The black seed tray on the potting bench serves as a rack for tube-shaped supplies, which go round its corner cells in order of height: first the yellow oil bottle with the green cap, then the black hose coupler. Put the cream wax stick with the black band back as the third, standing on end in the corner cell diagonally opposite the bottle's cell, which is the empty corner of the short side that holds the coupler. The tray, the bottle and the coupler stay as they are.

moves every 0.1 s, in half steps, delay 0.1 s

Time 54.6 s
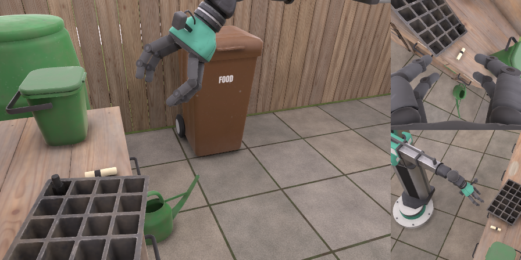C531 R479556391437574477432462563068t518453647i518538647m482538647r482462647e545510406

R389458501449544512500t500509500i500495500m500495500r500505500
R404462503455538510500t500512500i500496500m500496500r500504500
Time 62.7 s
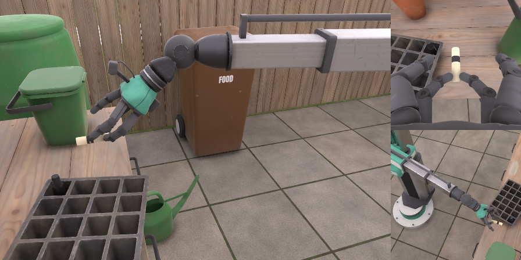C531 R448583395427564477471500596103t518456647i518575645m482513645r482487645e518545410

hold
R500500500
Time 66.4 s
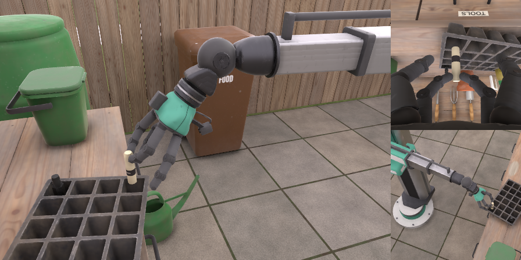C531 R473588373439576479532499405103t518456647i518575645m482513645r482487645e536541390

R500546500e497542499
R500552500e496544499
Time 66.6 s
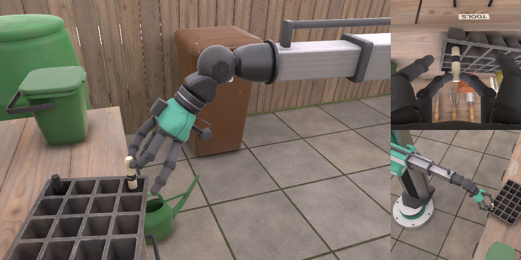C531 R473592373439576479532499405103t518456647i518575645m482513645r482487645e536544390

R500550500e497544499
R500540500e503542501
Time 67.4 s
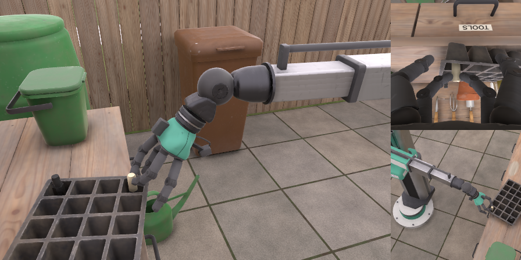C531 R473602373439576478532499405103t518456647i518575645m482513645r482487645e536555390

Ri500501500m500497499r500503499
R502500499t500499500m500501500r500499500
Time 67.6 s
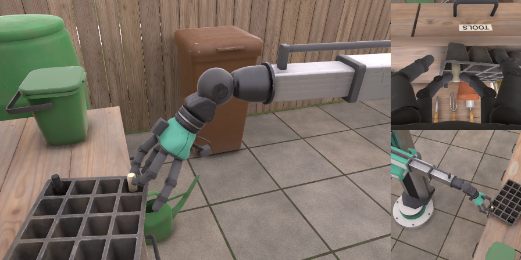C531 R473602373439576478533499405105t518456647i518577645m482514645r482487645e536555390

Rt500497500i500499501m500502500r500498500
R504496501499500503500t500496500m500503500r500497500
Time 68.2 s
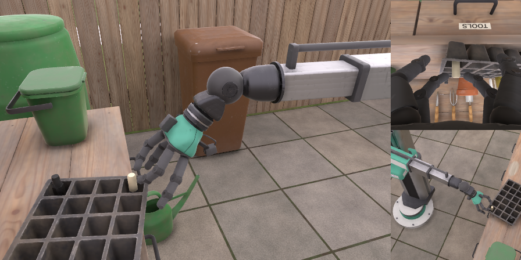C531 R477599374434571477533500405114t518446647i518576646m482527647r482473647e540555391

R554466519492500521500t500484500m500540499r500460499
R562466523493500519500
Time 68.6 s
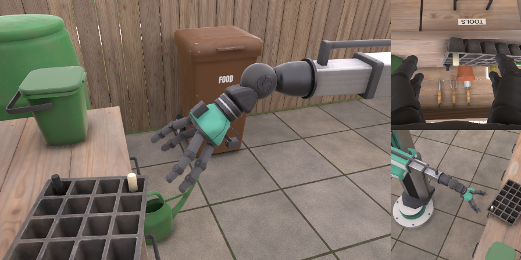C531 R489592378424560473533499406126t518427647i518575646m482573647r482428647e558555397

R547486515497500509500i500499500r500499500
R535494510
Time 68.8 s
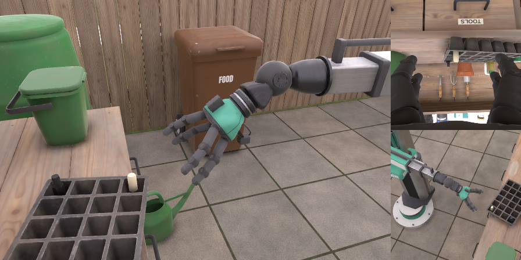C531 R495590380422556473533499405126t518426647i518575646m482574646r482427646e566555400

R526498509
hold
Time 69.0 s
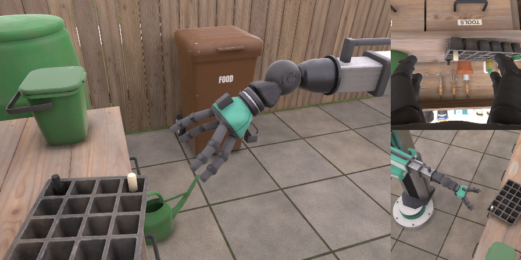C531 R498589381421555472533499406126t518426647i518574646m482574646r482426646e571555401

hold
hold
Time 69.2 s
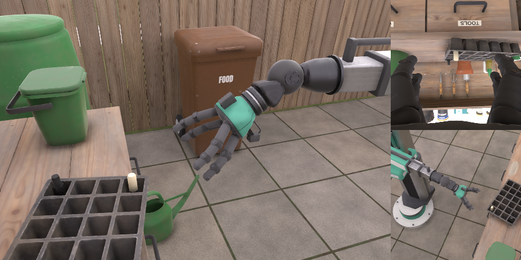C531 R499589382421555472533499406126t518426647i518574646m482574646r482426646e573555402

hold
hold
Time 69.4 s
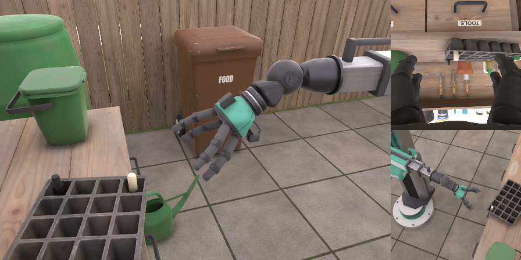C531 R499589381421555472533499406126t518426647i518574646m482574646r482426646e572555402

hold
hold
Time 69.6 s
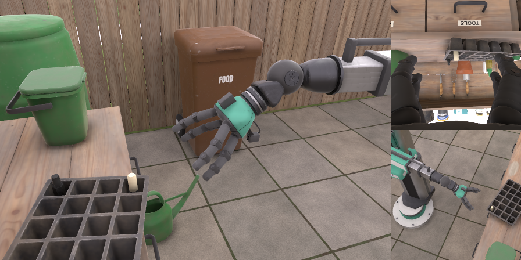C531 R499589381421555472533499406126t518426647i518574646m482574646r482426646e572555402

hold
hold
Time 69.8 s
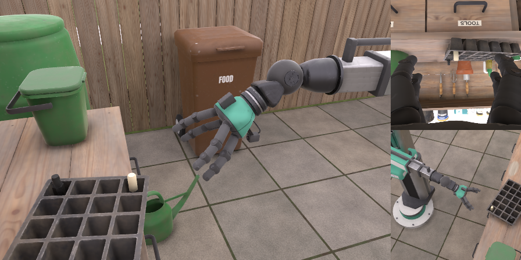C531 R499589381421555472533499406126t518426647i518574646m482574646r482426646e572555402

hold
hold
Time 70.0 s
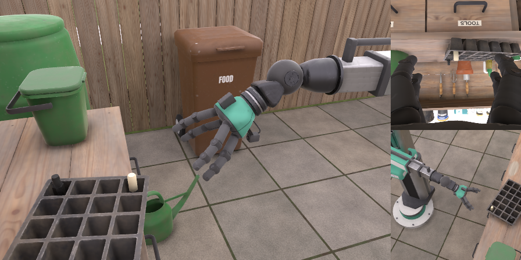C531 R499589381421555472533499406126t518426647i518574646m482574646r482426646e572555402

done
